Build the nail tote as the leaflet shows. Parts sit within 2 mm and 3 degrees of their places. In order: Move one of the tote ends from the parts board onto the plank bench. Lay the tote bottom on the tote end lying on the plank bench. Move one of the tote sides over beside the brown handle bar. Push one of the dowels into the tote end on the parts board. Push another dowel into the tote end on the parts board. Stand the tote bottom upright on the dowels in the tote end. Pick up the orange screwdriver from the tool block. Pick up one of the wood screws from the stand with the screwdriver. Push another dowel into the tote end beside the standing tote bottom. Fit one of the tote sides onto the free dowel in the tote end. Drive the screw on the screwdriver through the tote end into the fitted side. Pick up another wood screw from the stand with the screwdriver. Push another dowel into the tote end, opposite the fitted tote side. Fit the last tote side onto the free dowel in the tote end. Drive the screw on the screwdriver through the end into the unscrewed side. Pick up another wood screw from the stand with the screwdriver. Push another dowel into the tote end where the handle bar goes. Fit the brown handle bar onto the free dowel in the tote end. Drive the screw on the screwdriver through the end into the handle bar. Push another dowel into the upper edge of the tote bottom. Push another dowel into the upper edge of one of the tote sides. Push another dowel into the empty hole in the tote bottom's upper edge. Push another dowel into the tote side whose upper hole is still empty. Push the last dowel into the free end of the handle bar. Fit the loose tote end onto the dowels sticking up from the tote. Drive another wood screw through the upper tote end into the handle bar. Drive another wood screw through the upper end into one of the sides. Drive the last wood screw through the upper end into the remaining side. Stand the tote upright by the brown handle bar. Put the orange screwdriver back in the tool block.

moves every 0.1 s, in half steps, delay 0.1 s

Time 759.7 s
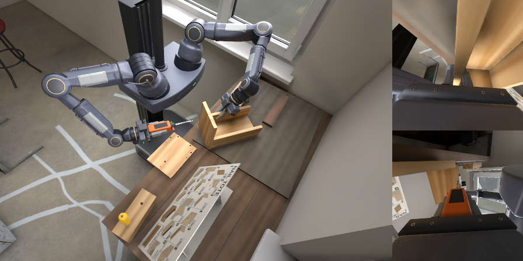C557 R485718397594500533467500594042e381662402 L550723419447582481533500405016e599652503

R511498506
R511498506
R511498506
R511498506
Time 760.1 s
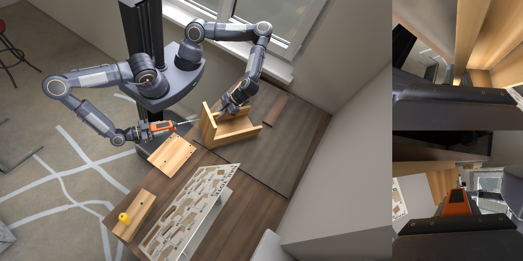C557 R488718398594500533467500594042e382664401 L550723419447582481533500406016e599652503

R511498506
R509498505
R509498505
R509498505
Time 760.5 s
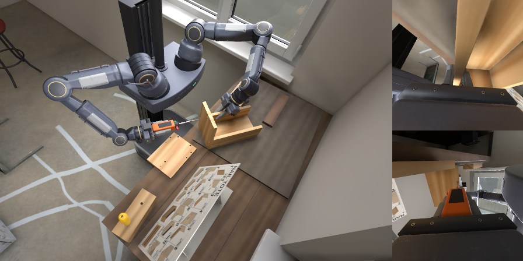C557 R490719398594500533467500594042e382665401 L549723419447582481533500406016e599652503

R507498505
R504498506
hold
R499496502 L499498502
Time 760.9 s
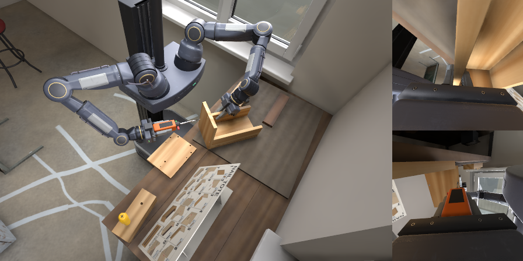C557 R491719399595500533467500595042e382666400 L550723419447582481533500405016e599652503

R499496502
hold
hold
hold
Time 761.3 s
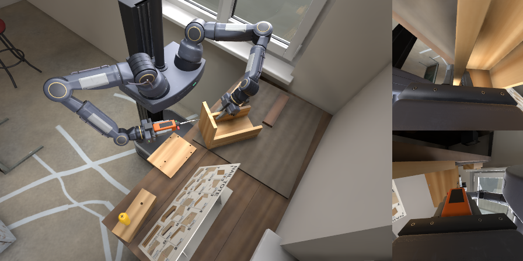C557 R491719399594500533467500594042e382665400 L550723419447582481533500405016e599652503

hold
R500496504
R506496507
R512496507
R518496509
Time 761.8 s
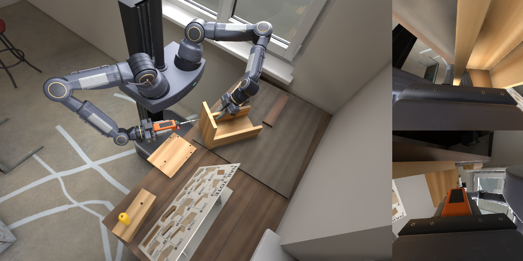C557 R491719399595500533467500595042e382665400 L550723419447582481533500405016e599652503

R520496510
R521496512
R521496512 L491498501500500500500
R521494512
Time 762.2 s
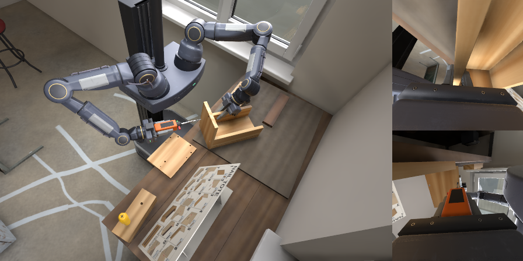C557 R493719399595500533467500595042e383666400 L551723419447583482532500405016e599653503

R521494512
R523494513
R523494513
R523494513
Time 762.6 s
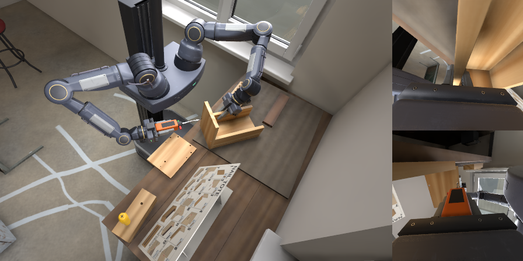C557 R494719400594500533467500594042e383667399 L552723420447583482532500405016e600653504

R523494513
R523494513
R523494513
R525494513
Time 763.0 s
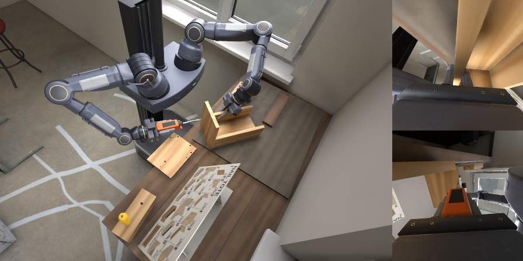C557 R495719400594500533467500594042e383668399 L552723420447583482532501405016e600653504

hold
R525494513
hold
R525494513
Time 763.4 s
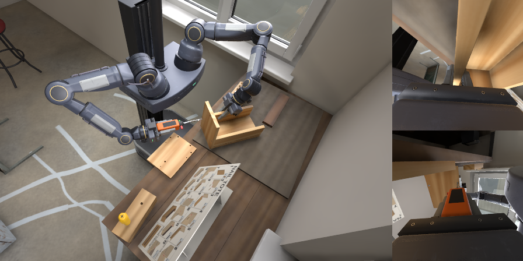C557 R495719400594500533467501594042e383668399 L552723420447583482533501405016e600652504

hold
R525494513
hold
R525494513
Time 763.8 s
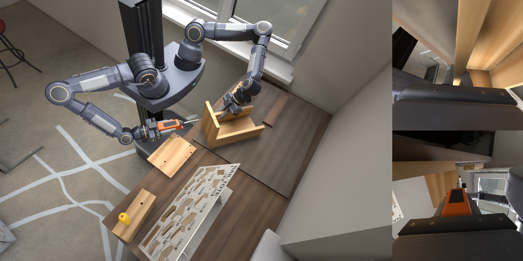C557 R496719400594500533467501594042e383669398 L553723420447583482533501405016e600652504

R525494513
R525494513
R525494513
R525494513
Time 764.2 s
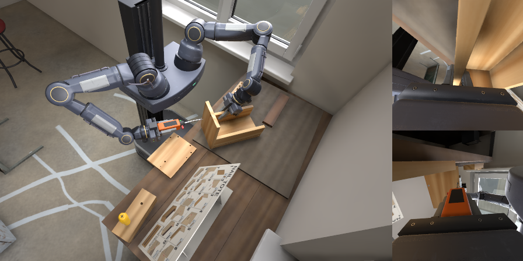C557 R497719400594500533467501594042e383669398 L553723420447583483533501405016e600652504

R525494513
R525494513
R525494513
R525494513
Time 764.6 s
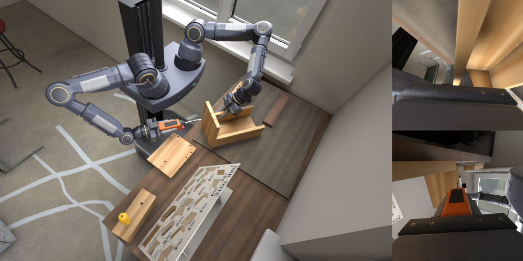C557 R497719401594500533467501594042e384669398 L553723420447583483533501405016e599652504

R525494513
R525494513
R525494513
R525494513
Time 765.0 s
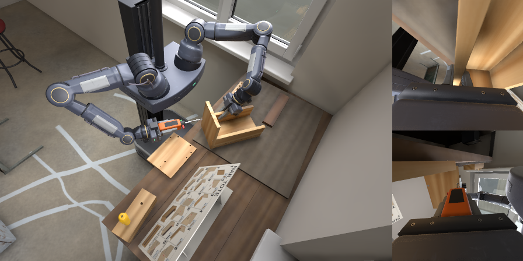C557 R498719401594500533467501594042e384670398 L553723420447583483533501406016e599652504

R524494515
R525494513
R525494513
R525494513
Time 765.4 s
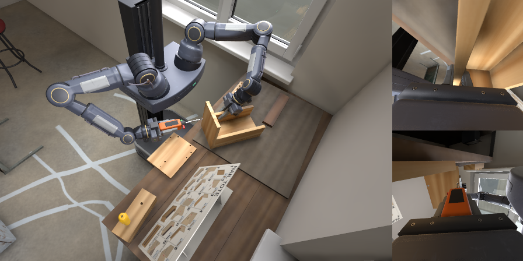C557 R498719401595500533467501595042e384670398 L553723420448583483533501406016e599652504

R525494513
R525494513
R527494514
hold
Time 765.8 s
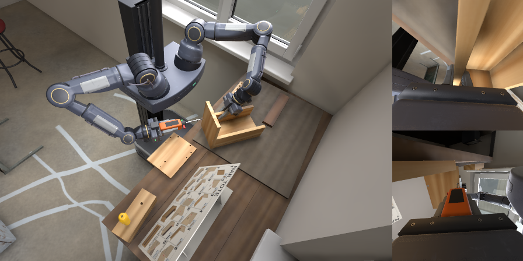C557 R498719401594500533467501594042e384670397 L553723420448583483533501406016e599652504

hold
hold
R525494513
R525494513
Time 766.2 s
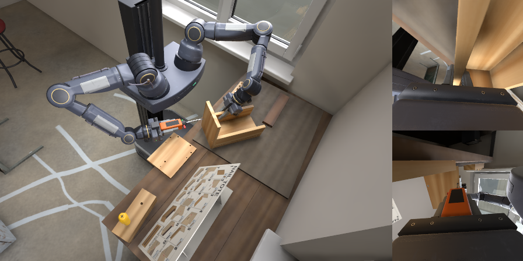C557 R499719401594500533467501594042e384671397 L553723420448583483533501406016e599652504

R525494513
R525494513
R525494513
R525494513
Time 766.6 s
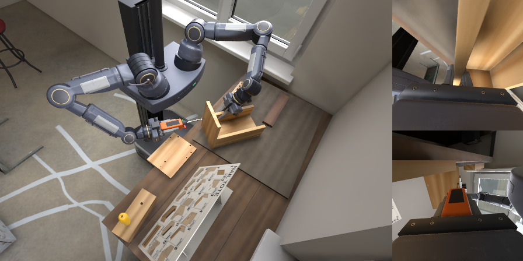C557 R499719401594500533467502594042e384671397 L553723420448584483533501406016e599652504

R525494513
R525494513
R525494513
R525494513
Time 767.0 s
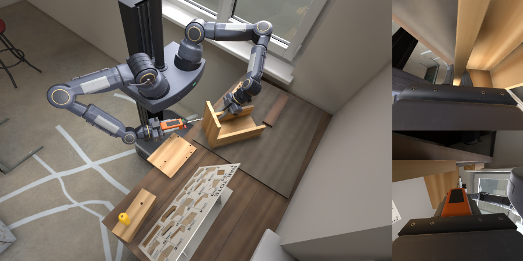C557 R500719401594500533467502594042e384671397 L553723420448584483533502406016e599652504

R525494513
R525494513
R525494513
R525494513
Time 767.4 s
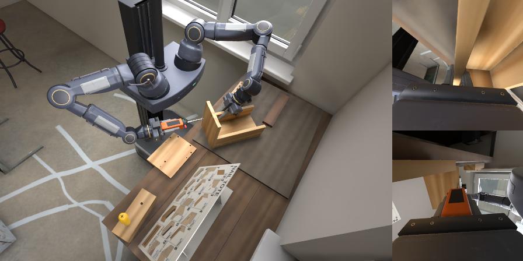C557 R500719402594500533467502594042e384671397 L553723420448584483533501405016e599652504

R525494513
R525494513
R525494513
R525494513
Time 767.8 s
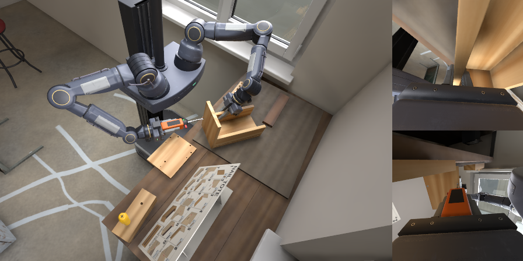C557 R501719402594500533467502594042e384672397 L553723420448584483533501405016e599652504

R525494513
R525494513
R525494513
R525494513
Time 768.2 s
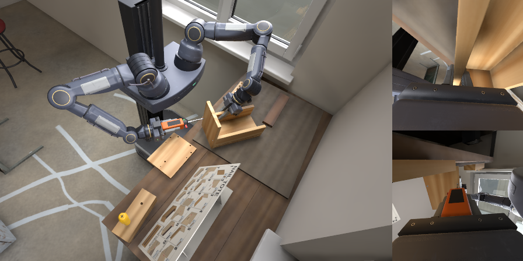C557 R501719402594500533467502594042e384672396 L553723420448584483533501405016e599652504

R525494513
R525494513
R525494513
R525494513
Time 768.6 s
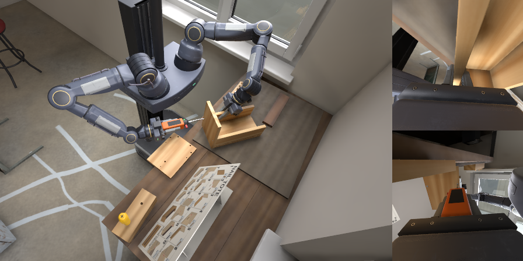C557 R501719402594500533467502594042e385672396 L553723420448584483533501405016e599652504

R525494513
R525494513
hold
hold
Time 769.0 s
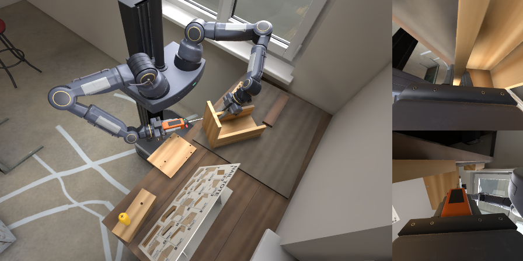C557 R502719402594500533467502594042e385673396 L553723420448584483532501405016e599652504

R517494511
R510494508
R496494505
R483494500
R474494497
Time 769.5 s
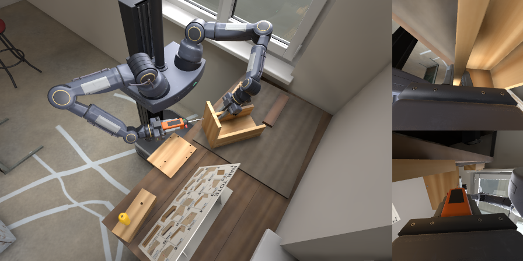C557 R501719402595500533467502595042e384672397 L552723420448584482533501406016e599651503

R465494491
R463496491
R463498491
R470498493
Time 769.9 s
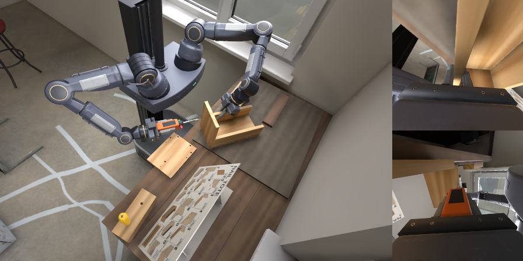C557 R494718400594500533467500594042e383667399 L550723419448583483533501406016e599652502

R481498495
R490498498
hold
hold
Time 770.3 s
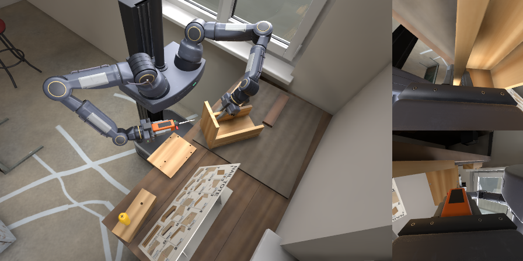C557 R490718399594500533467500594042e382665401 L550723419448583483533501406016e599652502

hold
R486498497 L497488501501502496500
R469498491 L498478499504502489500
R447494482493496502500 L504464500506504477500
R433486479485492505500 L513454500508506467500
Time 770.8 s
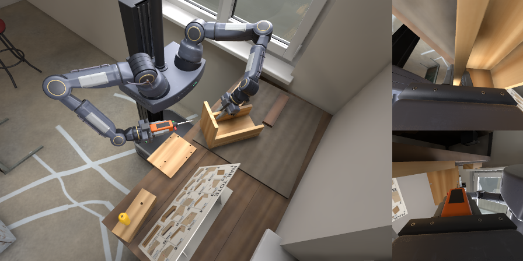C557 R487719397595500533467500595042e381663402 L549722419449585485532503405016e598649501

R429470480472484511500 L519454501508508460500
R433454484460478515500 L523462500509508459500e464434472
R436442483450474520500 L528466500507510458500
R436436483446474520500 L527470502508512456500
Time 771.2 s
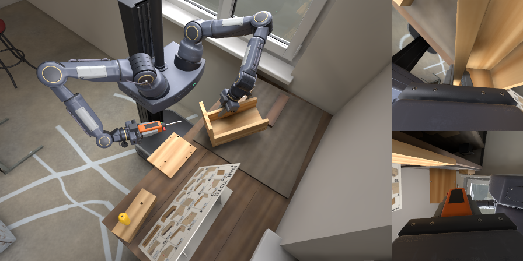C557 R473713393590513541457514589042e382647405 L553714419472596496528504404016e591634493

R434434482446474520500 L523474502506512455500
R433436479446474520500e554382544 L518478503506510455500
R432436477444474520500 L518480503503510456500
R432434475444472518500 L518482504503512456500
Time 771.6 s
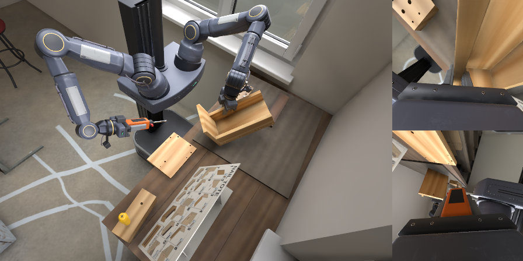C557 R460701388578544546438537569042e391621414 L557710419502600504522504403016e582625486

R432436477445472516500 L517486506503512456500
R433438479447472517500 L515488506503510456500e461480468
R432438481449470517500 L514492507501510456500
R436436483450466520500e527470565 L514496509501512456500
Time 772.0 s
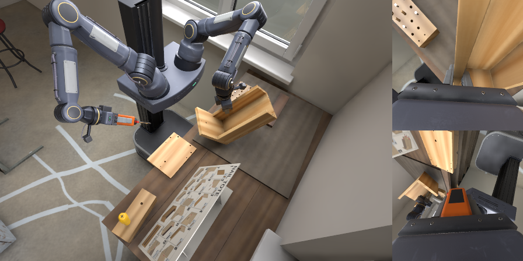C557 R445688383562570536422550537042e404603426 L561708420533594509515504401016e573619478

R439434481453466523500 L511500510501512456500
R440432482456466526500 L509504510501510456500
R447430482459464530500 L503510510499508457500
R451426482463464535500 L497516509499506457500
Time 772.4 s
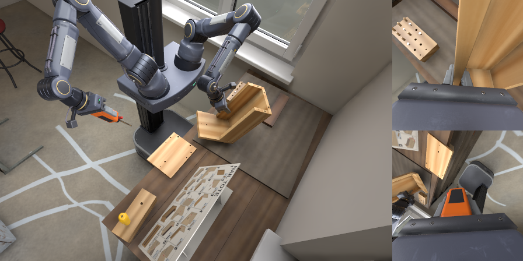C557 R432675378541589522409542500042e408598440 L564710421561579508509503400016e565618469

R456424481468464539500 L487522506499504461500
R459426483472466541500 L482524504499504468500e455536443
R471438487479472533500 L482516502498502478500
R480456490485482522500 L489512502498502489500
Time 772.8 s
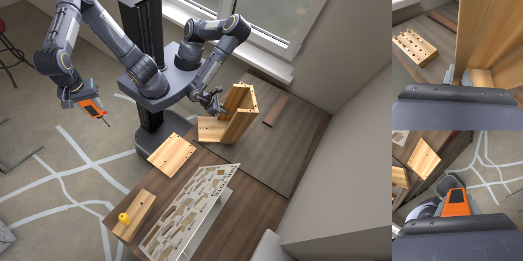C557 R423660374511599506406513469042e409599449 L562714422580559506506502400016e554623457

R491478497494490511500
hold
hold
hold
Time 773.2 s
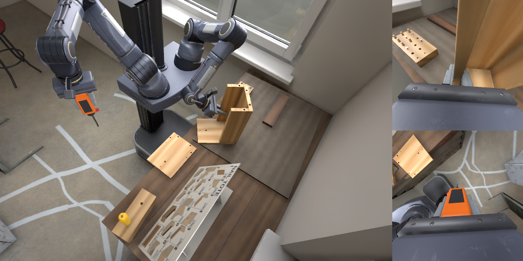C557 R420655373500600501408500460042e409599450 L561716422584555505506500400016e552626454

hold
hold
R500496504
hold
L497500501502500501500
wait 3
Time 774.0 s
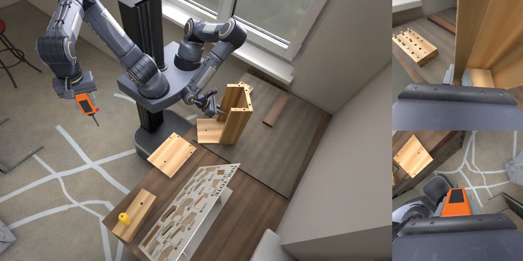C557 R420655373500600501408501460042e409599450 L561716422583555506507500400016e551626454

hold
L499498502501500498500
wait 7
L499498502500500500522
hold
hold
hold
hold
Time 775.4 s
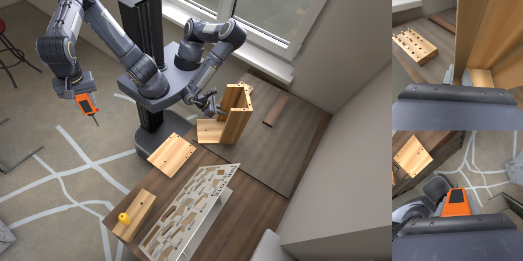C557 R420655373500600501408501460042e409599450 L561716422584555506507500400021e551626454

L500500504
hold
R513498511 L492494504
R532502523 L478486501501502503500
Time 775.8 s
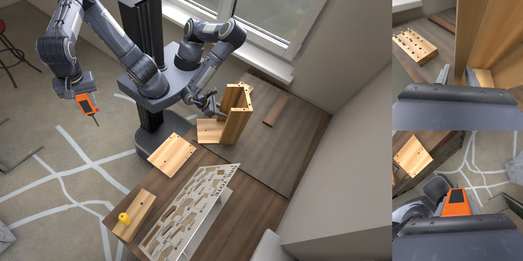C557 R420655373500600501408501460042e409599450 L561716422584555506507500400038e551626454

R558506539 L458472499
R584510555 L441458499
R602512565 L430448504500504504500
R605512567 L434450512503508510500
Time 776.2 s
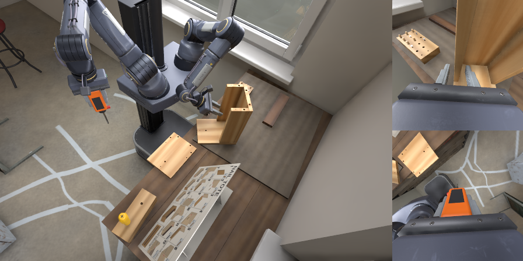C557 R431656379500600500408500460042e409600455 L553711422583555505506501400038e547623454

R607512567 L452450531507514522500e516454544
R607514567 L472450553513522535500e552442577
R609514568 L503452572514522537500e574438604
R607512567 L530456581515516533500e576444622
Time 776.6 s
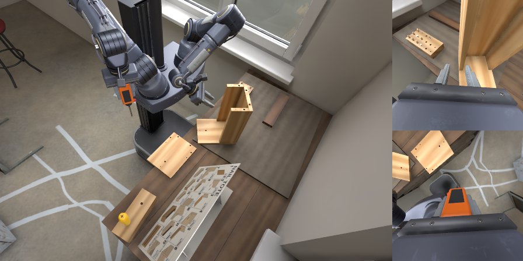C557 R453660393500600500408500460042e409600458 L542700427574567500495506400038e549613463

R607514567 L553462586516508527500e569454630
R609514568 L569466585515502523500e557462634
R611514569 L578472584513498518500e542468635
R609512568501500498500 L579476580512496515500e524474631
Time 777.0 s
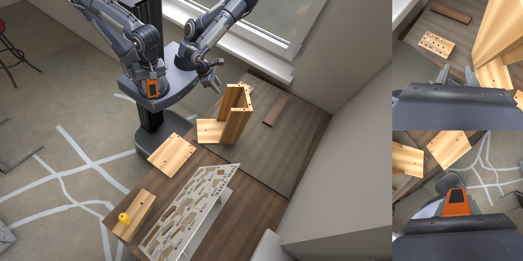C557 R475663406499600500408500460042e412597452 L551692444559581502485514402038e563603489

R609512568 L581476581510494514500
R609512568 L582478579507494515500
R611514569501500498500 L578480582506496519500
R610514566 L574480583505498521500
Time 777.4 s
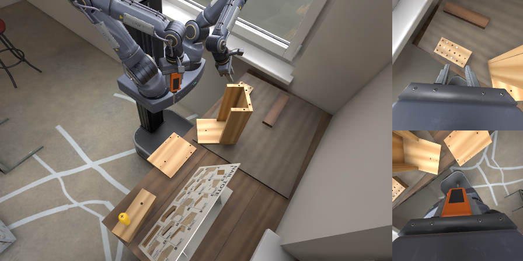C557 R497667420499600500408499461042e423590436 L568688460549586510486519403038e565597517

R610512566 L569480585502500524500
R610512566 L563482589499502525500
R609512568e665522401 L554488597495506524500
R611514569e666528442 L545492602492508523500
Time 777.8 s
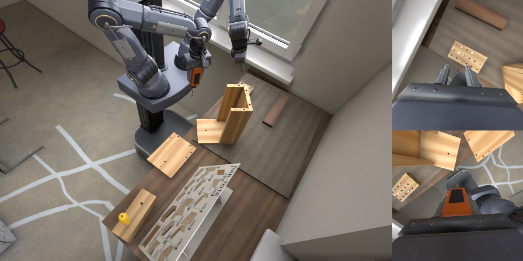C557 R519670433499600500408499461042e448589409 L582684477534593511483517403038e550591538

R608514570 L538498604488510515500
R607514567 L534504604485510505500
R606514565 L528512602487510495500
R610514566 L528518602487510489500
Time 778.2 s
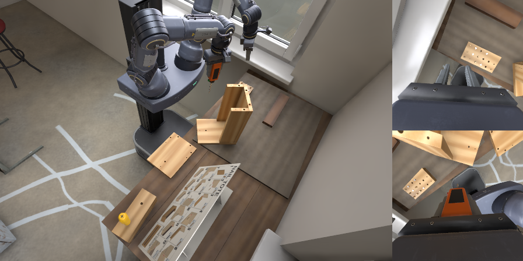C557 R541673447499600500408499461042e480595402 L591684498524597501476507403038e527586542

R610514566e621546543 L524518586488508485500
R610514566e613550552 L517512564492506486500
R607518563e603552562 L508506537496504492500
R601520561e590552568
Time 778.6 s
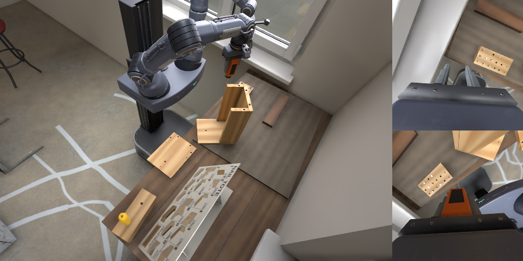C557 R563677460499600500408499461042e505604410 L597687516532594492472501404038e518585540

R579530546
R551540530
R523542513
R507534505
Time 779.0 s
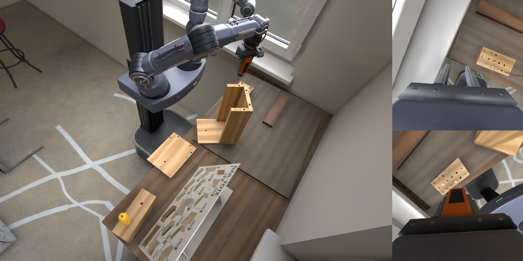C557 R580683470499600500408499461042e520613421 L597688518533594491471501404038e517585540

R500518500
R498506499
hold
hold
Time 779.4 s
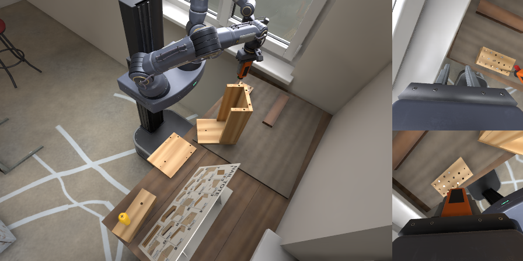C557 R581688471500600500408500461042e521615422 L597688518533594491471501404038e517585540

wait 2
R496496499 L496498499
R495496496 L495498496
hold
L494498498
hold
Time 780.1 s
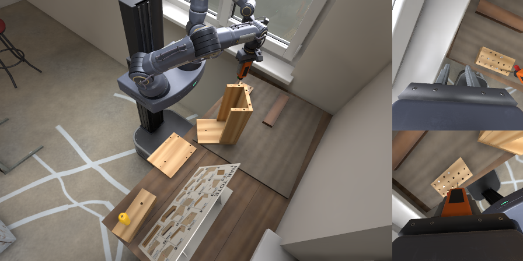C557 R581688470500600500408500461042e521615421 L597688517533594491471501404038e517585540

hold
R495504502
R492514504
R492518504
